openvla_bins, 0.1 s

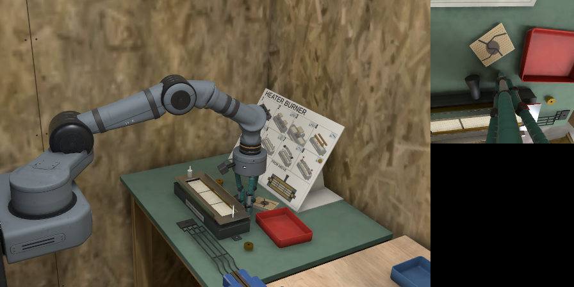R 96 203 1552, -3 92 40, 94 16 -31, 14. Base. Camera 826, 3 -92 -40

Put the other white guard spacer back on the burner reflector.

128 124 126 128 128 128 0 128 128 128
